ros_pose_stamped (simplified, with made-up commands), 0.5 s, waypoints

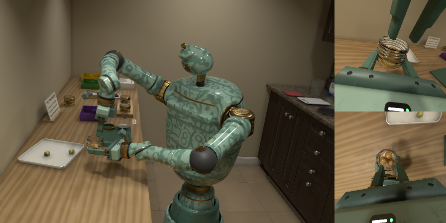R 525 -124 1066, 12 -9 -99, -62 -78 0, 33. L 541 -127 998, 57 -81 -12, -82 -58 1, 62. Base. Camera 1154 951 1596, -64 -70 -32, -75 65 10
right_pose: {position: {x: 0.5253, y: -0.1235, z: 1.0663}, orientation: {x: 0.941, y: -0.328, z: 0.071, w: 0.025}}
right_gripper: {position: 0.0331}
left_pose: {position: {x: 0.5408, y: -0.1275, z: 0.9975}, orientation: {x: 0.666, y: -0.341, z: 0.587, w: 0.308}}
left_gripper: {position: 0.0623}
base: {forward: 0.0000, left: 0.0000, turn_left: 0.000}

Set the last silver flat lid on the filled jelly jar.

right_pose: {position: {x: 0.5250, y: -0.1231, z: 1.0667}, orientation: {x: 0.941, y: -0.329, z: 0.072, w: 0.025}}
left_pose: {position: {x: 0.5407, y: -0.1274, z: 0.9979}, orientation: {x: 0.665, y: -0.341, z: 0.588, w: 0.309}}
left_gripper: {position: 0.0524}
base: {forward: -0.0011, left: -0.0051, turn_left: -0.091}
